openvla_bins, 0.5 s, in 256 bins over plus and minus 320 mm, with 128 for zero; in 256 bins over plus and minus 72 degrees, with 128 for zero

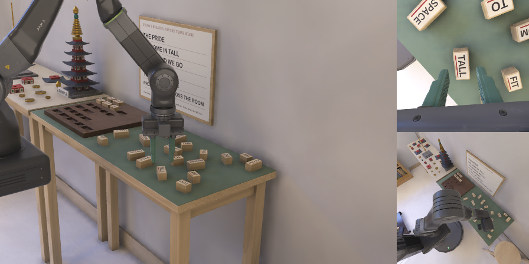R -100 71 1344, -3 94 34, 98 -3 18, 38. Base. Camera 1324, 3 -94 -34

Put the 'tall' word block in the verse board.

127 135 130 128 128 128 88 128 128 128
